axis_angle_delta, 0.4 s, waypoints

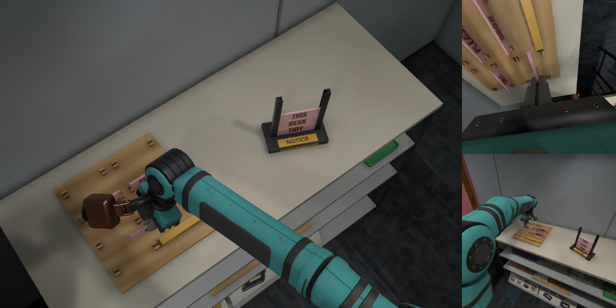R 741 111 943, 11 27 -96, -97 22 -5, 4. Camera 281 356 2244, 31 -35 -89, -71 -70 2

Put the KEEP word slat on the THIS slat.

position: -1.1 -15.4 7.8; rotation: -0.37 -0.48 -0.79 10.1; gripper: 0.0
